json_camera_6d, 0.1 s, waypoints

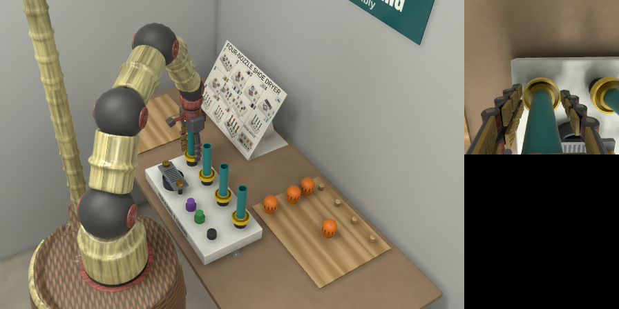R -143 -13 1880, -4 73 68, 55 58 -60, 59. Base. Camera 2144, 4 -73 -69
{"arm": {"position": [-0.143, -0.013, 1.880], "rotation": [0.835, -0.351, 0.424, 0.549, 0.582, -0.600], "gripper": 0.059}, "base": [0.000, 0.000, 0.000]}

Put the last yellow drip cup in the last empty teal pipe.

{"arm": {"position": [-0.143, -0.013, 1.879], "rotation": [0.835, -0.346, 0.428, 0.549, 0.586, -0.596], "gripper": 0.066}, "base": [0.001, -0.001, 0.000]}
